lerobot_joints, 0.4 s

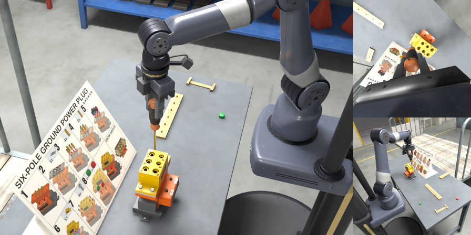R joints -35 28 72 0 80 164, 445 271 1123, 0 0 -100, -78 62 0, 31. Torso joints 541. Base. Camera 187 1100 1893, 17 -72 -68, -96 -27 4
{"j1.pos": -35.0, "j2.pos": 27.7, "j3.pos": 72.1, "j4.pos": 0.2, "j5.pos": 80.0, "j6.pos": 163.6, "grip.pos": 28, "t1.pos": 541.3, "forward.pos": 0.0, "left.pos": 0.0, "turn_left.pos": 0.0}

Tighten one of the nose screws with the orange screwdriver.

{"j1.pos": -35.3, "j2.pos": 27.8, "j3.pos": 71.8, "j4.pos": 0.2, "j5.pos": 80.4, "j6.pos": 115.1, "grip.pos": 19, "t1.pos": 541.5, "forward.pos": -0.1, "left.pos": -0.1, "turn_left.pos": 0.0}
